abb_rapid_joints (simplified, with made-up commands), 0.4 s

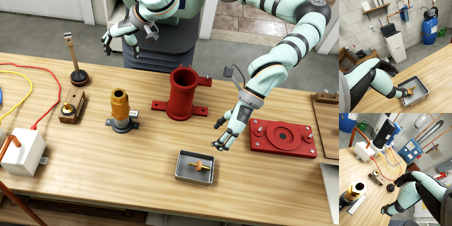R joints 143 31 -107 85 -110 138 -73, 479 -47 253, 0 0 -100, -3 -100 0, 64, tips 12 1 104, 18 78 105, 4 78 105. L joints 90 78 -71 93 104 -51 61, 643 241 170, 1 -43 -90, -100 -1 0, 44, tips 12 -11 104, 18 -67 105, 4 -68 105. Torso joints 158. Base. Camera 1055 132 803, -59 -3 -81, -14 99 7
T_ROB_R: MoveAbsJ [142.6,30.5,-107.0,84.5,-110.4,137.6,-72.8], v10, fine, tool0;
T_ROB_R: g_MoveTo 64.3;
T_ROB_R: Set_thumb [12.3,1.0,104.3];
T_ROB_R: Set_index [18.0,77.8,105.4];
T_ROB_R: Set_middle [3.9,78.0,105.1];
T_ROB_L: MoveAbsJ [89.9,77.5,-71.2,92.8,104.3,-51.3,61.2], v10, fine, tool0;
T_ROB_L: g_MoveTo 43.8;
T_ROB_L: Set_thumb [12.3,-10.9,104.5];
T_ROB_L: Set_index [18.1,-67.0,105.2];
T_ROB_L: Set_middle [3.7,-67.7,105.0];
Set_torso [157.7];
Set_base [0.0,0.0,0.0];

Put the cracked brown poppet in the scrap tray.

T_ROB_R: g_MoveTo 64.5;
T_ROB_R: Set_thumb [11.7,0.9,104.6];
T_ROB_R: Set_index [17.8,77.7,105.4];
T_ROB_R: Set_middle [3.8,78.5,105.3];
T_ROB_L: MoveAbsJ [92.3,77.9,-71.5,93.6,104.6,-55.4,62.5], v40, fine, tool0;
T_ROB_L: g_MoveTo 44.2;
T_ROB_L: Set_thumb [12.4,-10.6,104.5];
T_ROB_L: Set_index [18.1,-66.5,105.2];
T_ROB_L: Set_middle [3.7,-67.8,105.0];
Set_base [-0.1,-0.1,0.0];
